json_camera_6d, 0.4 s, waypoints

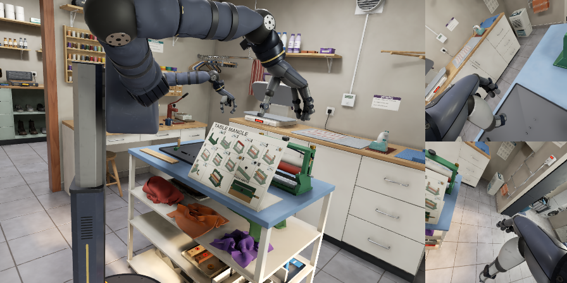R 179 -72 698, -10 96 24, 95 2 32, 96, tips 15 -12 123, 21 106 124, 4 106 125, -13 107 122, -28 104 102. L 90 -183 1626, -8 97 25, -94 1 -34, 43, tips 15 -18 124, 24 -76 125, 6 -76 125, -10 -40 66, -21 -39 60. Base. Camera 499, 10 -97 -24
{"right": {"position": [0.179, -0.072, 0.698], "rotation": [-0.302, -0.262, 0.917, 0.948, 0.018, 0.318], "gripper": 0.096, "thumb": [0.015, -0.012, 0.123], "index": [0.021, 0.106, 0.124], "middle": [0.004, 0.106, 0.125], "ring": [-0.013, 0.107, 0.122], "little": [-0.028, 0.104, 0.102]}, "left": {"position": [0.090, -0.183, 1.626], "rotation": [0.327, 0.262, -0.908, -0.941, 0.007, -0.337], "gripper": 0.043, "thumb": [0.015, -0.018, 0.124], "index": [0.024, -0.076, 0.125], "middle": [0.006, -0.076, 0.125], "ring": [-0.010, -0.040, 0.066], "little": [-0.021, -0.039, 0.060]}, "base": [0.000, 0.000, 0.000]}

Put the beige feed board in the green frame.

{"right": {"position": [0.178, -0.071, 0.697], "rotation": [-0.302, -0.262, 0.917, 0.948, 0.018, 0.317], "gripper": 0.096, "thumb": [0.015, -0.012, 0.123], "index": [0.021, 0.106, 0.124], "middle": [0.004, 0.106, 0.125], "ring": [-0.013, 0.107, 0.122], "little": [-0.028, 0.104, 0.102]}, "left": {"position": [0.091, -0.183, 1.625], "rotation": [0.327, 0.262, -0.908, -0.941, 0.008, -0.337], "gripper": 0.044, "thumb": [0.015, -0.018, 0.124], "index": [0.024, -0.076, 0.125], "middle": [0.006, -0.076, 0.125], "ring": [-0.010, -0.041, 0.066], "little": [-0.021, -0.039, 0.059]}, "base": [0.001, 0.000, 0.234]}
